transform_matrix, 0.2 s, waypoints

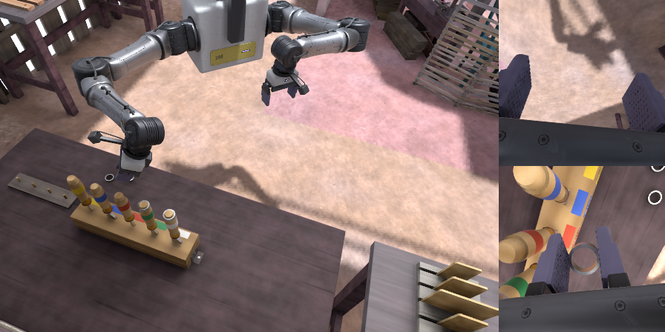R 539 -553 255, -15 -47 -87, -96 29 1, 30. L 448 3 277, 0 0 -100, 0 -100 0, 94. Base. Camera 1151 -518 983, -53 32 -79, 45 89 6
right matrix: -0.246 -0.958 -0.147 0.539 -0.832 0.286 -0.475 -0.553 0.497 0.006 -0.868 0.255; gripper: 0.030
left matrix: 1.000 0.000 0.000 0.448 0.000 -1.000 0.000 0.003 0.000 0.000 -1.000 0.277; gripper: 0.094
base: 0.000 0.000 0.000

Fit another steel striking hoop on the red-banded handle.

right matrix: -0.246 -0.959 -0.143 0.577 -0.831 0.285 -0.477 -0.574 0.498 0.002 -0.867 0.284; gripper: 0.000
